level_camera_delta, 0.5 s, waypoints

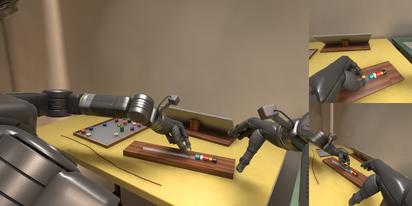R 212 273 534, -46 81 36, 12 -35 93, 96, tips 15 -12 123, 21 106 124, 4 106 125, -13 107 122, -28 104 102. L 110 356 701, 51 83 -23, -39 -2 -92, 6, tips 15 -31 124, 16 -60 126, 6 -43 71, -10 -40 63, -22 -39 57. Base. Camera 407, 0 27 96, 100 0 0

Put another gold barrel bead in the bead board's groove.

R500500501 L517513490497500495494t500496500i500504499m500500500r500500500l500500500 B500500500
